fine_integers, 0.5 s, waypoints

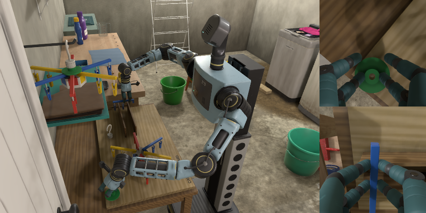R 425 -448 899, 0 0 -100, 0 100 0, 5, tips 19 -8 130, 19 13 131, -19 12 131, -19 -10 131. L 615 209 858, 26 -32 -91, -77 -63 0, 33, tips 19 25 131, 19 -24 131, -19 -20 133, -19 18 133. Base. Camera 612 944 1750, -24 -80 -54, -96 28 1
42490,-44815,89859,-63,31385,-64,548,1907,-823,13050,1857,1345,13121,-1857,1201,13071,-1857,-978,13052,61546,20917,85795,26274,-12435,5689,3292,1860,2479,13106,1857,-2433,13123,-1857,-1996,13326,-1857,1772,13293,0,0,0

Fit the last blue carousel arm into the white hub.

43893,-35036,98133,-1631,31362,-34,0,1899,1230,11931,1857,-1834,11282,-1857,-1787,11243,-1857,1783,11275,61527,20940,85802,26155,-12467,5856,3289,1860,2477,13070,1857,-2483,13094,-1857,-1208,13135,-1857,926,13041,-7,14,-1
